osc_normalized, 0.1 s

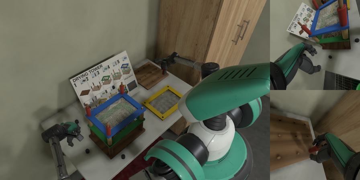R 636 -535 49, 1 1 -100, 79 -62 0, 35, tips 15 22 124, 24 72 125, 6 72 125, -10 41 66, -21 39 59. L 507 308 192, 0 1 -100, -58 82 1, 46, tips 15 -16 124, 24 -77 125, 6 -77 125, -10 -40 65, -21 -39 59. Base. Camera -112 528 1139, 49 -50 -71, -70 -71 2

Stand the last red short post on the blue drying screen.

[0.000, 0.000, 0.000, 0.000, 0.000, 0.000, 0.41, -0.001, 0.037, 0.000, 0.000, -0.022, 0.000, 0.000, -0.027, 0.000, 0.000, 0.000, 0.000, 0.000, 0.000, 0.000, 0.000, 0.000, 0.000, 0.000, 0.000, 0.000, 0.03, 0.000, 0.000, 0.000, 0.000, 0.000, 0.000, 0.000, 0.000, 0.000, 0.000, 0.000, 0.000, 0.000, 0.000, 0.000, 0.000, 0.000, 0.000]
